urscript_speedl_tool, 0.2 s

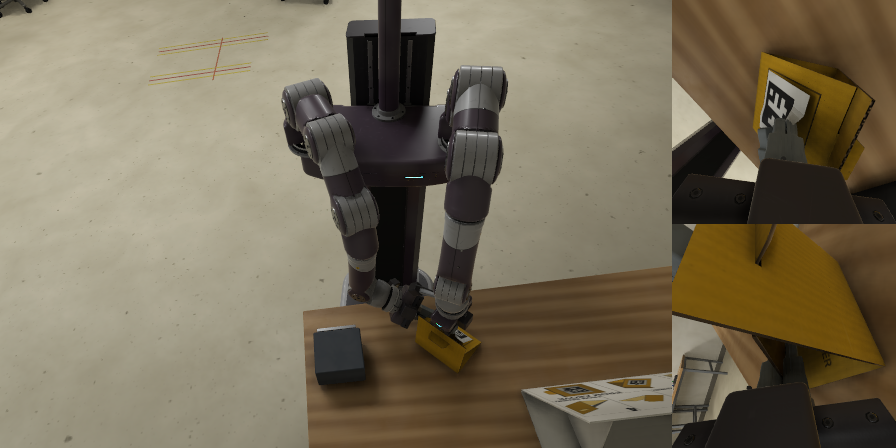R 182 1031 547, 88 40 -27, -48 70 -53, 5. L 197 977 503, 12 99 11, -67 16 -72, 0. Base. Camera 1075, -6 75 66, 100 9 0

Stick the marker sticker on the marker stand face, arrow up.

speedl(in_tool([0.000, -0.002, 0.000, 0.00, 0.00, 0.00]), a=5) # right
rq_move(255) # right
speedl(in_tool([0.001, 0.001, 0.000, 0.00, 0.01, -0.01]), a=5) # left
rq_move(224) # left
set_base([0.000, 0.000, 0.00])
